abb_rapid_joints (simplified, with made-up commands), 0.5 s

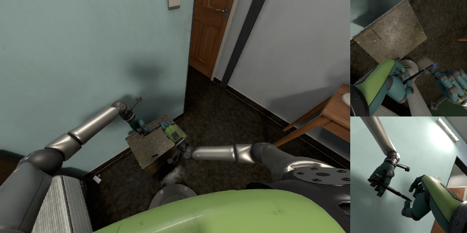R joints 25 35 -81 93 -99 -55 131, 495 -32 350, 85 38 -37, 31 22 93, 15, tips 17 26 106, 17 68 108, 6 44 74, -10 40 66, -21 39 60. L joints 54 26 -73 70 95 -79 60, 470 39 332, -77 -52 -36, -44 3 90, 0, tips 18 -36 106, 19 -56 107, 6 -45 62, -10 -43 56, -22 -42 51. Camera 121 -19 949, 57 -15 -81, -25 -97 0
T_ROB_R: MoveAbsJ [24.7,34.8,-80.9,92.6,-98.6,-55.2,130.5], v10, fine, tool0;
T_ROB_R: g_MoveTo 14.9;
T_ROB_R: Set_thumb [16.9,25.9,106.2];
T_ROB_R: Set_index [17.4,67.8,108.2];
T_ROB_R: Set_middle [5.9,43.7,74.3];
T_ROB_R: Set_ring [-9.9,40.3,65.7];
T_ROB_R: Set_little [-21.3,39.0,59.5];
T_ROB_L: MoveAbsJ [54.3,25.9,-73.0,70.1,94.5,-79.2,59.7], v10, fine, tool0;
T_ROB_L: g_MoveTo 0.0;
T_ROB_L: Set_thumb [17.9,-36.4,106.5];
T_ROB_L: Set_index [18.6,-55.9,107.5];
T_ROB_L: Set_middle [6.4,-44.8,62.2];
T_ROB_L: Set_ring [-9.8,-42.9,55.7];
T_ROB_L: Set_little [-21.9,-41.9,50.9];

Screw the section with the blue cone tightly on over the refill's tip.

T_ROB_R: MoveAbsJ [25.8,32.7,-80.9,89.3,-98.9,-54.7,132.1], v40, fine, tool0;
T_ROB_R: g_MoveTo 7.0;
T_ROB_R: Set_thumb [17.9,30.9,106.2];
T_ROB_R: Set_index [17.6,60.5,107.6];
T_ROB_R: Set_middle [5.8,43.8,73.6];
T_ROB_R: Set_ring [-9.9,40.5,65.4];
T_ROB_R: Set_little [-21.0,38.9,59.5];
T_ROB_L: MoveAbsJ [54.3,26.0,-73.0,70.3,94.4,-79.2,59.9], v10, fine, tool0;
T_ROB_L: g_MoveTo 0.5;
T_ROB_L: Set_thumb [18.2,-42.0,103.8];
T_ROB_L: Set_index [19.9,-49.1,102.9];
T_ROB_L: Set_middle [6.4,-44.8,62.6];
T_ROB_L: Set_ring [-9.9,-43.0,55.3];
T_ROB_L: Set_little [-21.6,-41.9,51.0];
